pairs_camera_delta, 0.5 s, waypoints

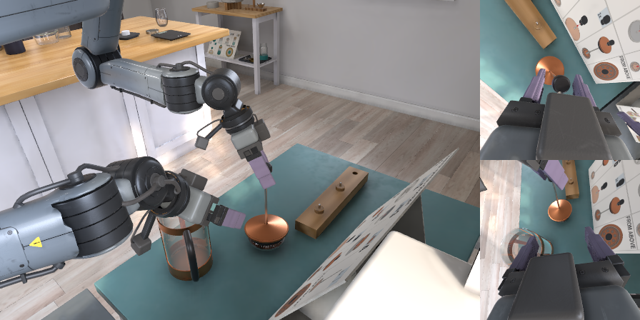R -45 91 656, 47 28 84, 80 28 -53, 94. L 56 32 774, 44 82 35, 1 39 -92, 56. Base. Camera 636, -6 -85 -53

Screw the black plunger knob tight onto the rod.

R: position x=+1 y=+0 z=+0 | L: position x=+0 y=+23 z=+15 rotation rx=-5.5 ry=-54.5 rz=-5.1 grip=-18 | base forward=+0 left=+0 turn_left=+0.0
